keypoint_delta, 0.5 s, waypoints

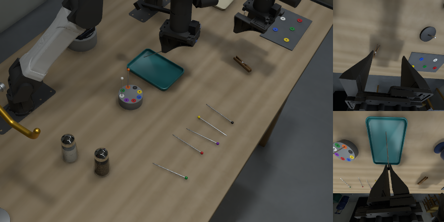R 70 877 938, 7 100 -7, 40 4 92, 7. L 308 867 1059, 0 100 2, 61 -1 79, 75. Camera 1776, 7 78 63, 100 -9 0

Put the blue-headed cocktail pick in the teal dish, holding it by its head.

R503506500497500506493500497
